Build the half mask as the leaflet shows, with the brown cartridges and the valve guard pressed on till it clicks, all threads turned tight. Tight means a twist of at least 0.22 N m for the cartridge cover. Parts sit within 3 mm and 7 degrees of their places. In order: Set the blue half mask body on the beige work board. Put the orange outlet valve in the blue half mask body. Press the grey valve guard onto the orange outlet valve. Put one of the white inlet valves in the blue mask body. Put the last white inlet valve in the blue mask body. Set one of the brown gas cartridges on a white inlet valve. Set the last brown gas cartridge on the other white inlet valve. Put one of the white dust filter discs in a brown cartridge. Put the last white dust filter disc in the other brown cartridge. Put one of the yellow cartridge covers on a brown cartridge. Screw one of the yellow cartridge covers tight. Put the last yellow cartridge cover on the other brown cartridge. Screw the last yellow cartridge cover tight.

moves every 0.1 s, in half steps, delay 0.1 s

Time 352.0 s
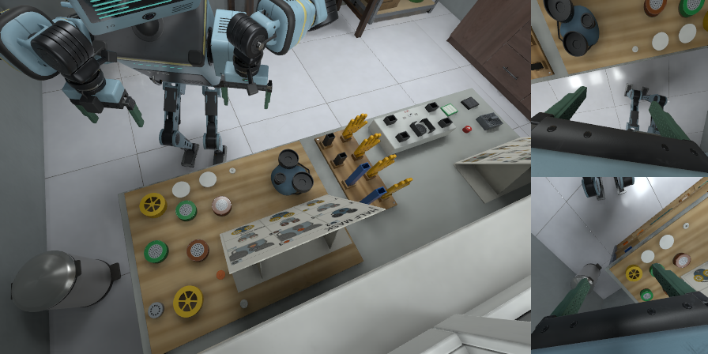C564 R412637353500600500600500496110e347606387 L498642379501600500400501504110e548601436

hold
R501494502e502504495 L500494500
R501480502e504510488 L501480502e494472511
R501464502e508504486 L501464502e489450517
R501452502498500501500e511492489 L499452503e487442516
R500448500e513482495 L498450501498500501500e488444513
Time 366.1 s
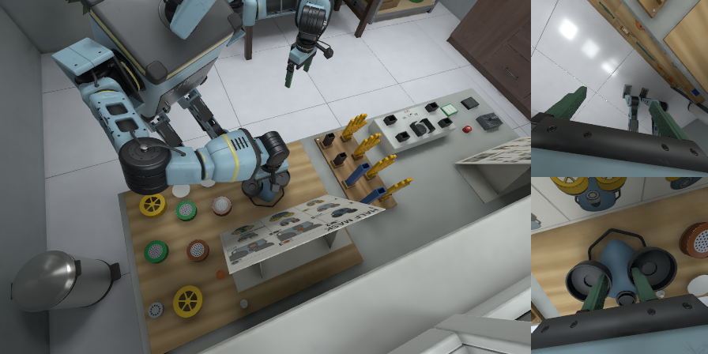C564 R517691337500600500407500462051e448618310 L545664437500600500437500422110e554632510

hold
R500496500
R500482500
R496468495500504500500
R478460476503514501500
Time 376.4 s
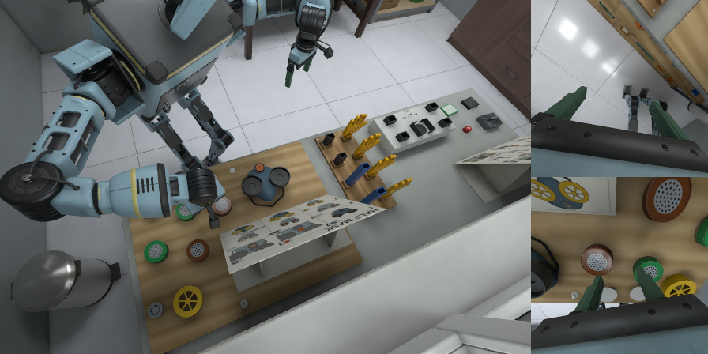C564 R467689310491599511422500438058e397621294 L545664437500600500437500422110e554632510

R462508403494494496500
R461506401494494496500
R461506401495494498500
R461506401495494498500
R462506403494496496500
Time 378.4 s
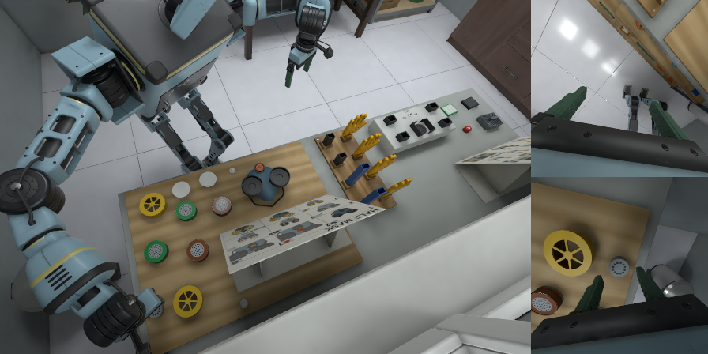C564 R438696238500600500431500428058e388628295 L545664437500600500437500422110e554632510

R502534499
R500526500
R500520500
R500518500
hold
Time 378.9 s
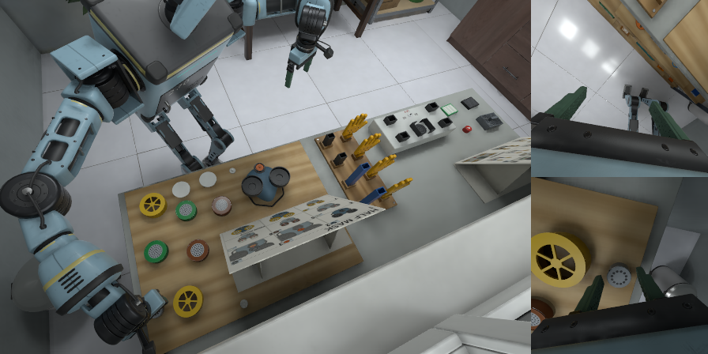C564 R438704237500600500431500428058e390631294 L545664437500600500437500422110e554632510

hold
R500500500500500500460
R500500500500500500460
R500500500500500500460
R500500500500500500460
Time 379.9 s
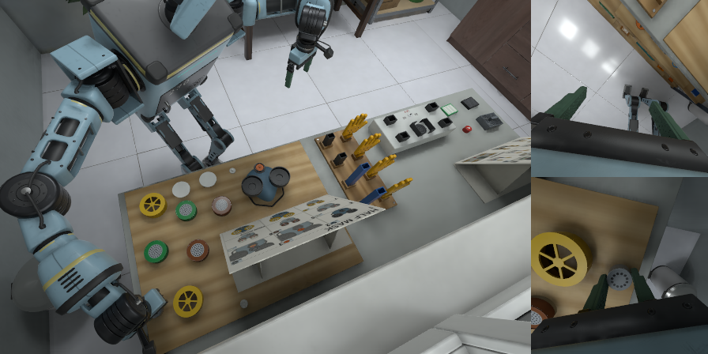C564 R438702238500600500431500428040e389630294 L545664437500600500437500422110e554632510

R534458577500504500500
R541478589500504500500
R544490595503506501500
R546488596502506499500
R546488596502506499500e504488500 Le500498500
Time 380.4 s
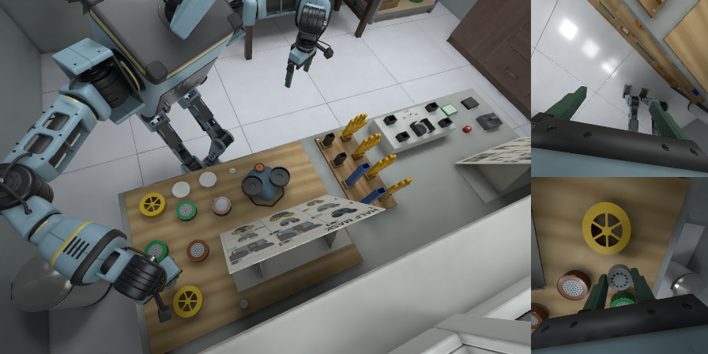C564 R448693258500600499428499431040e382625296 L545664437500600500437500422110e554632510

R545488598502506499500
R547486598502506499500
R547486593500506500500
R549488592501506502500
R551488592503506501500e548482496
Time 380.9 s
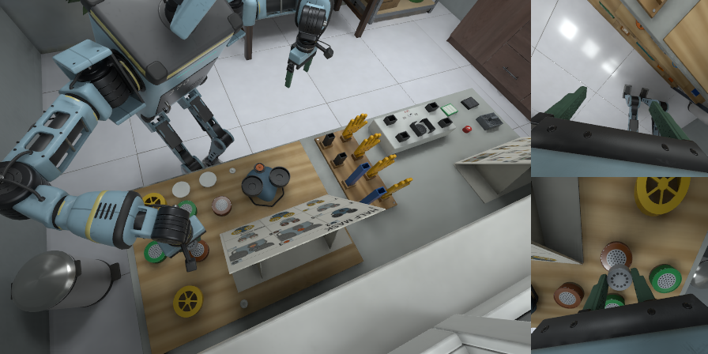C564 R461689285500600499424500435040e386623295 L545664437500600500437500422110e554632510

R553488591502504499500e555480498
R555486590500504500500e562482499
R558486589502506499500e570482503
R560486586502506499500e578478508
R563486585500506500500
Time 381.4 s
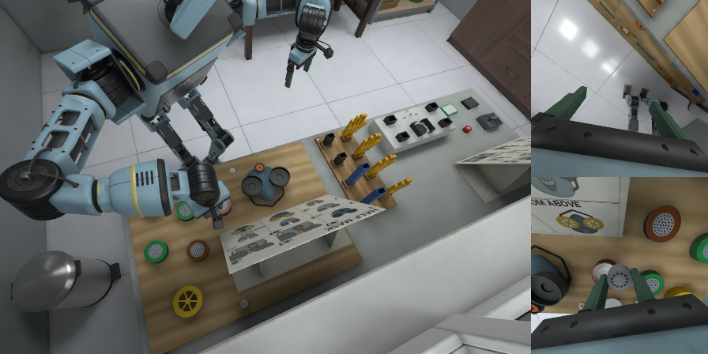C564 R476685309500600500420500439040e402618295 L545665437500600500437500422110e554632510

R565484584500506500500
R566486581500506500500
R568486581502506499500
R567486579502506499500e587482537
R569486578499506498500
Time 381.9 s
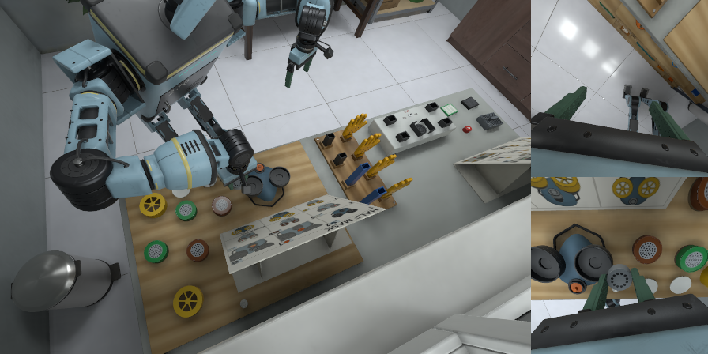C564 R495681332500600500417500444040e426614300 L545664437500600500437500422110e554631510

R567488579
R563496572500504500500
R540512547
R517526521
R504520505
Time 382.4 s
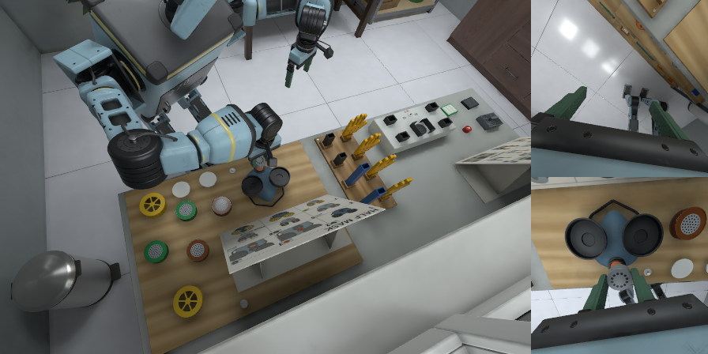C564 R511680351499600500415499448040e447612311 L545665437500600500437500422110e554632510

hold
hold
R500512500
R500524500
R500530500
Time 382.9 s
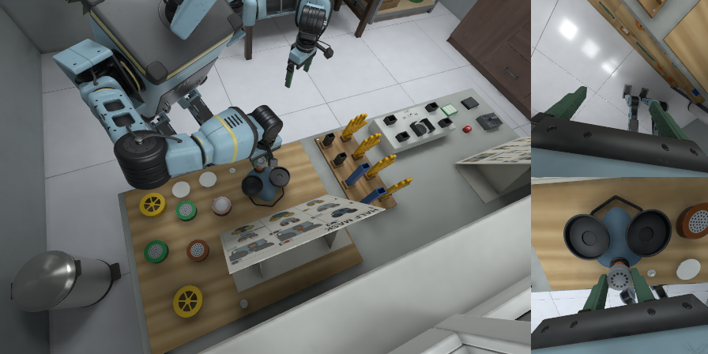C564 R512684352500600500415500447040e448614311 L545664437500600500437500422110e554632510

R500532500
R500530500
R500522500
R500518500
R500516500
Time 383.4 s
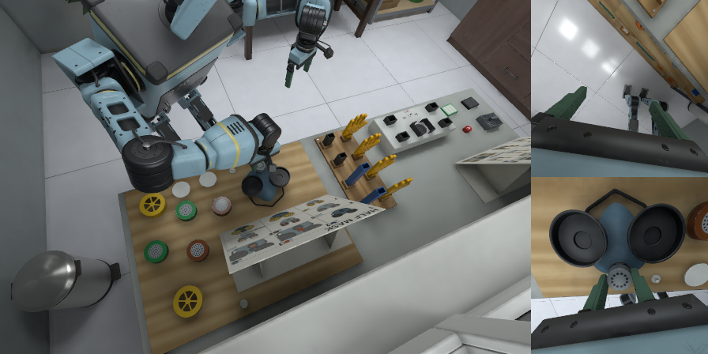C564 R512691352500600500415500448040e449618311 L545664437500600500437500422110e554632510

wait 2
R500508500
R500504500
R500498500
R500492500
hold
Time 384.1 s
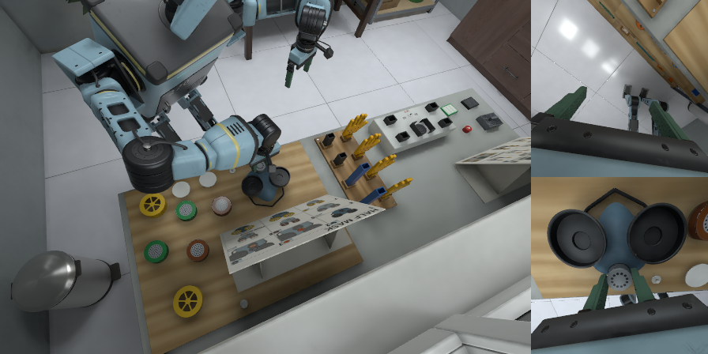C564 R512691352500600500415500448040e449618311 L545665437500600500437500422110e554632510

hold
hold
R500502500
R500506500500502500514
hold
hold
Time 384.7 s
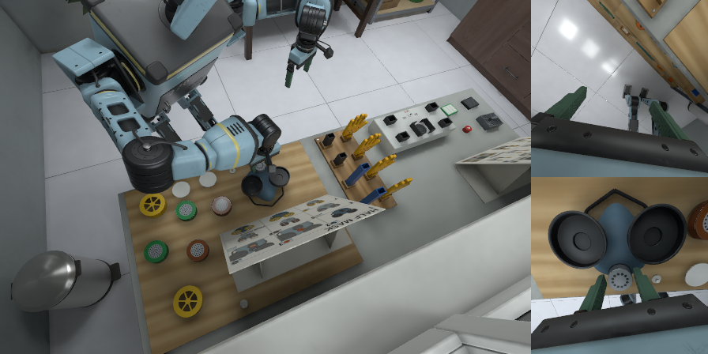C564 R512692352500600500414500448054e449618311 L545664437500600500437500422110e554632510

hold
R500498500
R500484500
R497468497e494476500
R480448486503510501500
R460438475505520502500
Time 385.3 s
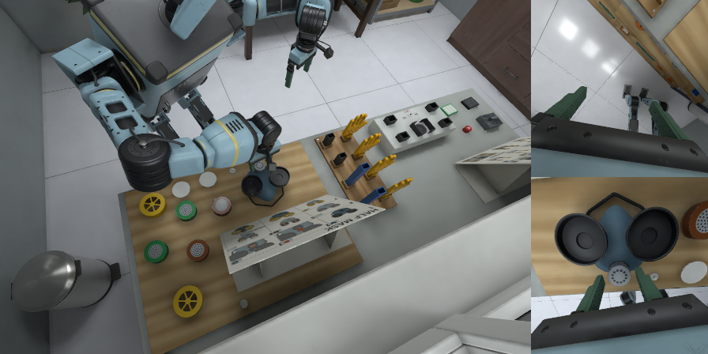C564 R511687351500600500414500449054e448616311 L545664437500600500437500422110e554631510

R437462460505530502500
R423496451508538503471
R417516447510542505500
R414524446510542505500
R414526446510542503500e394514466
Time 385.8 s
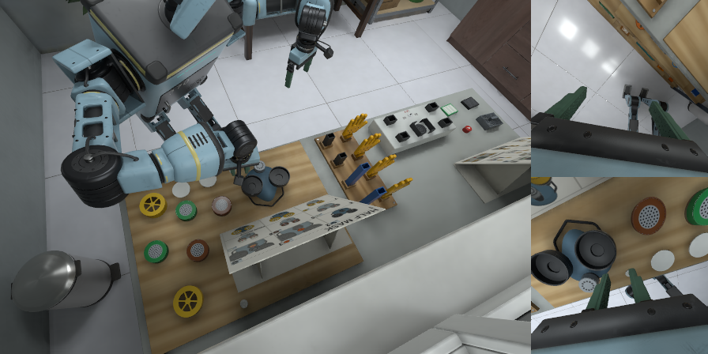C564 R492682339499600508402500480026e428613301 L545665437500600500437500422110e554631510

R418526449509542501500
R421524447509542501500
R422526443511544500500
R429526435511548500500
R439524427512550497500
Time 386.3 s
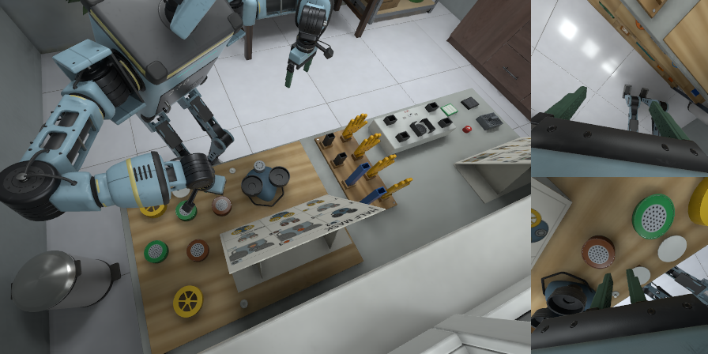C564 R469689324504598517402501522025e397620295 L545664437500600500437500422110e554631510

R454522417511554496500
R468520407511556496500
R490516403510556494500e460510507
R509512398510556492500
R527508399507554491500
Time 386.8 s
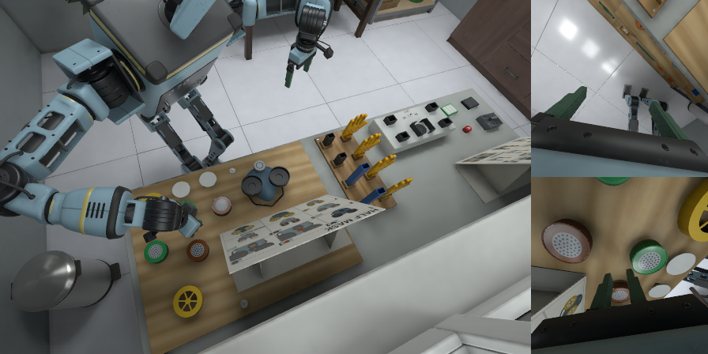C564 R460695299520595522426500568025e375626297 L545664437500600500437500422110e554631510

R540506400505550491500
R553502404505546491500
R559500408503544492500
R561500409501542491500e556498489
R563500409501542491500e565500490
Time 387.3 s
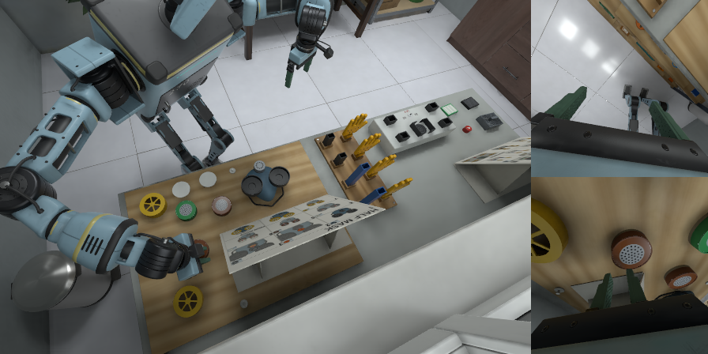C564 R473695273536592515464500593025e383628295 L545664437500600500437500422110e554631510

R561498409501542491500e564502494
R563496409500542489500
R562498411500542489500
R558502417498538490500
R546498437497528493500
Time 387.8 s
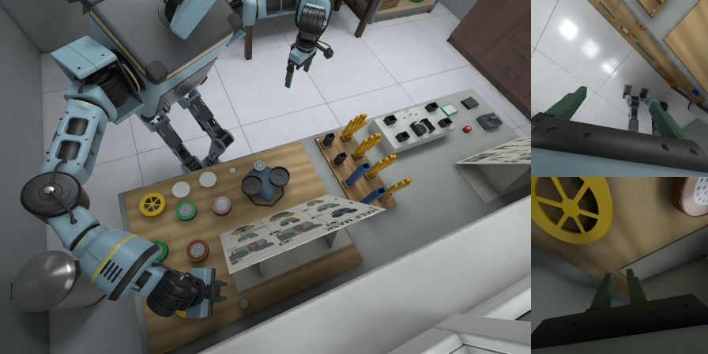C564 R488695248547588500503499600025e401629294 L545665437500600500437500422110e554631510

R530500460499520496500
R516500481
R507500495497502499500
hold
hold
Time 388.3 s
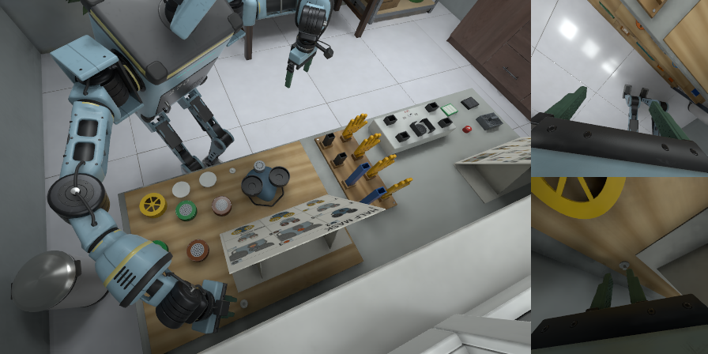C564 R494695240549587493515500599025e411632295 L545664437500600500437500422110e554631510

R512508504500500500500
R526518505
R535528508
R535532508
R524530506
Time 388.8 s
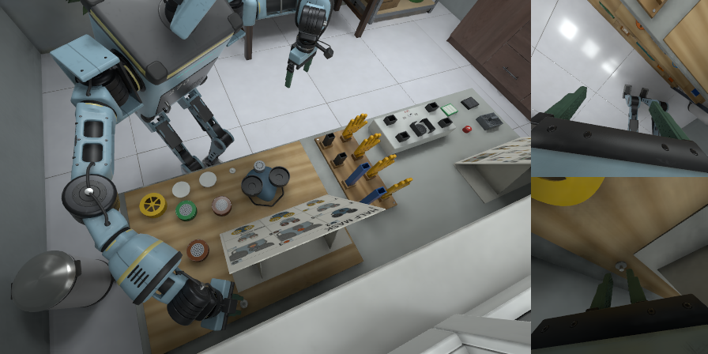C564 R499700241549587493515500599025e416634295 L545664437500600500437500422110e554631510

R509524501500500500475
hold
R500504500
hold
R498500501
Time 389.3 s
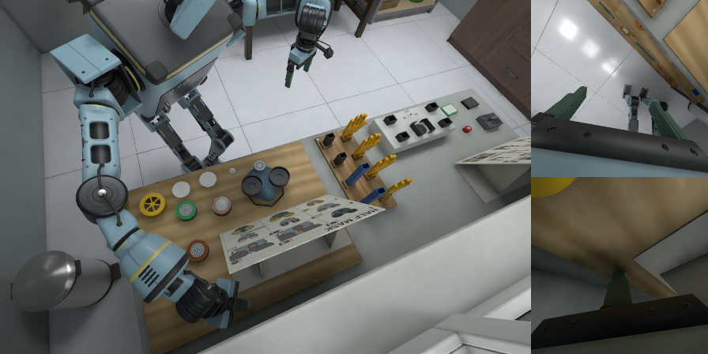C564 R501704241549587493515500599000e420637297 L545664437500600500437500422110e554631510

R488488498
R475474497
R453458506
R433448520
R422456541
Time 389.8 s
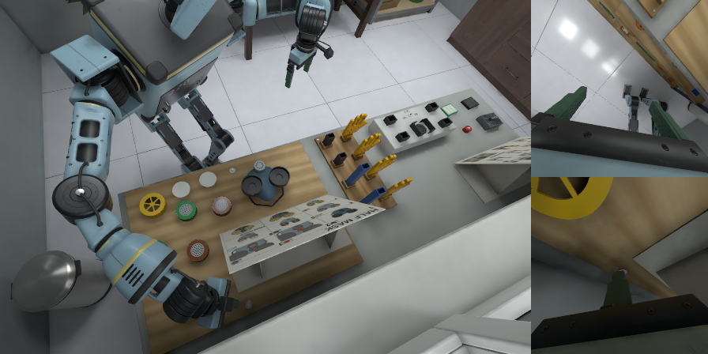C564 R494697242549587492515500599000e412633295 L545665437500600500437500422110e554631510

R424476564
R427490578e391476508
R430498585
R434500588502498499500
R440500588502492499500
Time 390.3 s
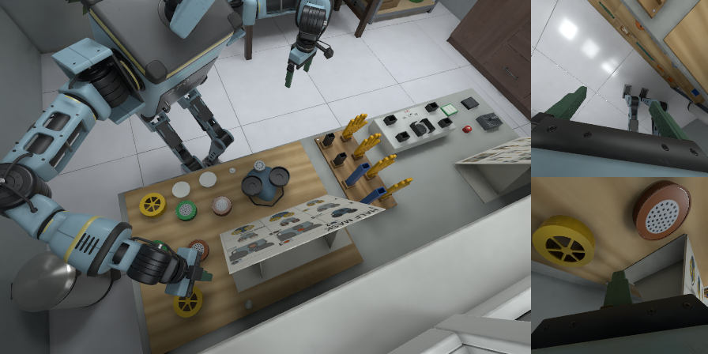C564 R474692261550586492515501599000e382625296 L545664437500600500437500422110e554631510

R456492597503478501500
R477486606503462501500
R509480604501442502500
R534476603501426502500
R554472595502416499500e570474477 Le501500502
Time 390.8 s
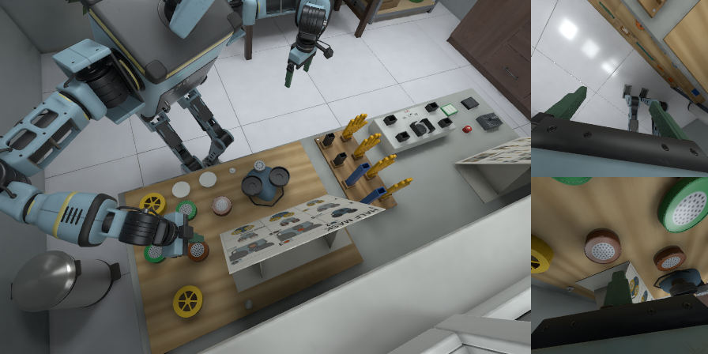C564 R469688288549587509480501598000e367627300 L545664437500600500437500422110e554631510

R563470585502414499500
R567468579500412500500
R567470579501412502500
R565470578500414500500
R564468576502412499500
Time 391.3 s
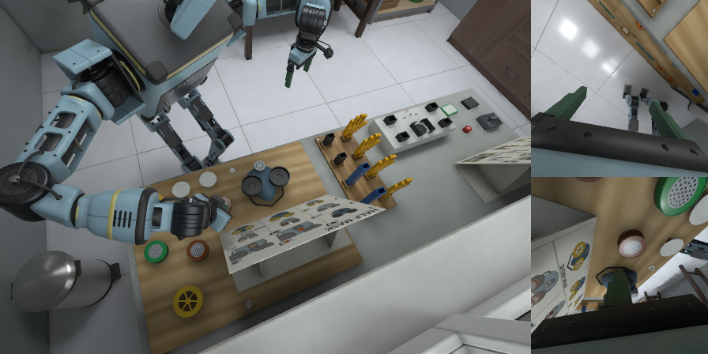C564 R486680311526587542414500552000e393621295 L545664437500600500437500422110e554631510

R563470574500412500500e643488519
R562476570500414500500e644486534
R557498564500422500500
R548524552500434500500
R527540530499460498500
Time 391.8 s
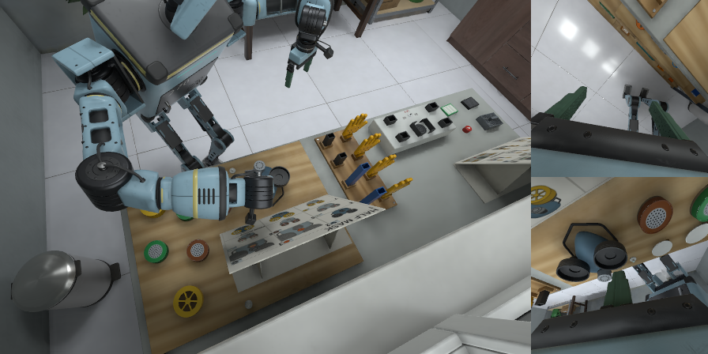C564 R503676330487587548403500475000e431619301 L545664437500600500437500422110e554631510

R509538512499484498500
R500522500
hold
R500502500
hold
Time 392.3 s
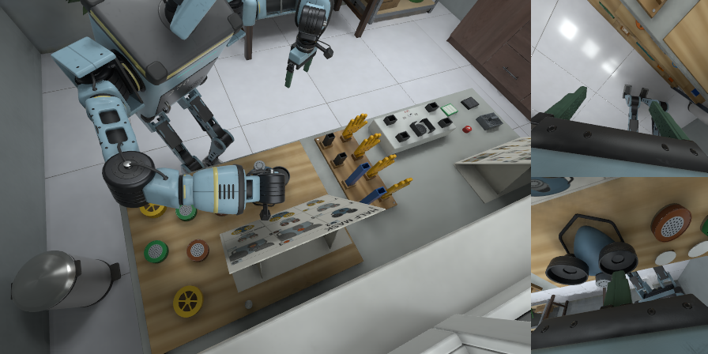C564 R505682332482587546407500463000e439623304 L545664437500600500437500422110e554631510

hold
hold
R491490495500514500500
R478482487500530500500
R458478469502552499500
R442482452502572499500
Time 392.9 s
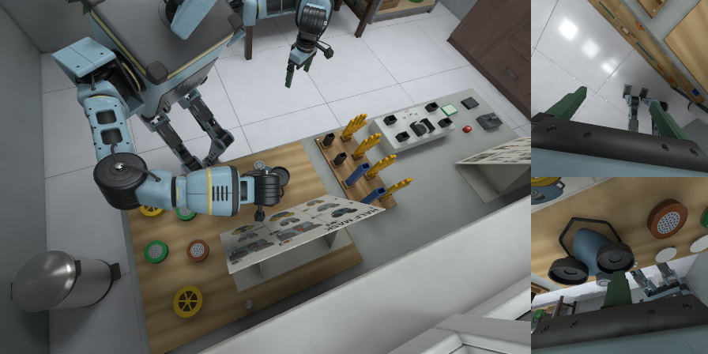C564 R503680331487587548404500474000e434622302 L545665437500600500437500422110e554631510

R439498438502582499500
R438512430503584501525e363498479
R437520428503582501500
R438520425502582499500
R438522423502582499500
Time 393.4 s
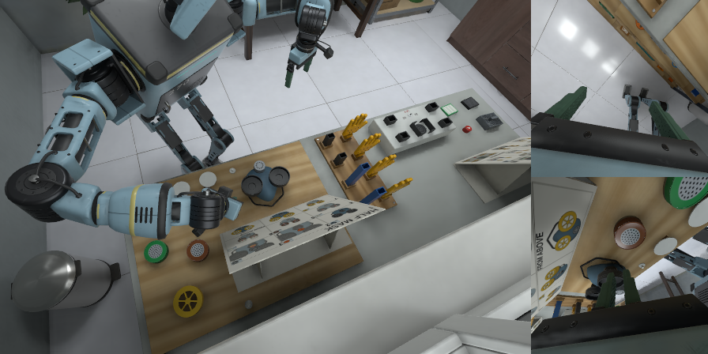C564 R488680317520586547408500539014e398621294 L545664437500600500437500422110e554631510

R438522423502580499500
R441522416500578500500
R450522410500576500500
R466522402499570498500
R483520397499562498500
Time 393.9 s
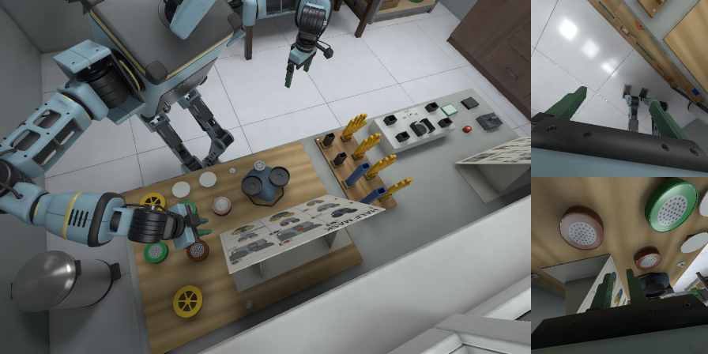C564 R470687292549585517467500595025e369627299 L545664437500600500437500422110e554631510

R506516395500550500500e516496492
R524514398500534500500e545488482
R540510405499522498500e565488479
R550510407499516498500e578494480
R553508410497512499500e583496482
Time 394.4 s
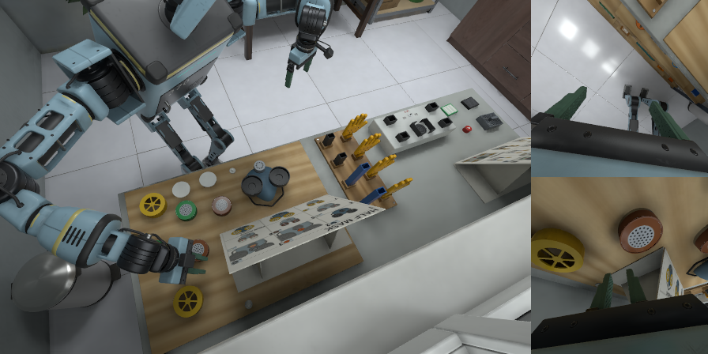C564 R473691264554584496508500600025e375626297 L545665437500600500437500422110e554631510

R556508413497510499500 Le501508497
R562508422500508500500
R565512436500508500500
R569512458
R568516477497502499500
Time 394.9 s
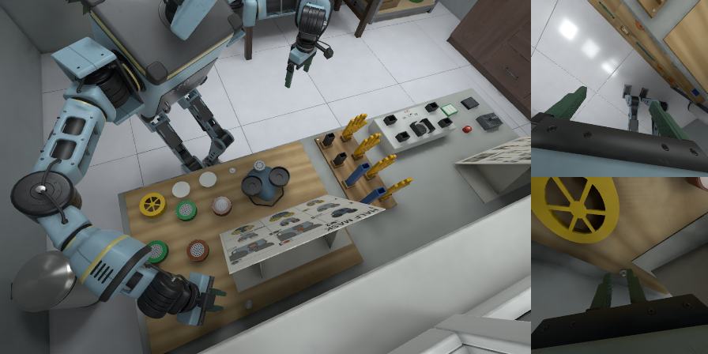C564 R488693242554584491518499598025e400629294 L545664437500600500437500422110e555632510

R559514492
R543510500
R522504502
R509500501
hold
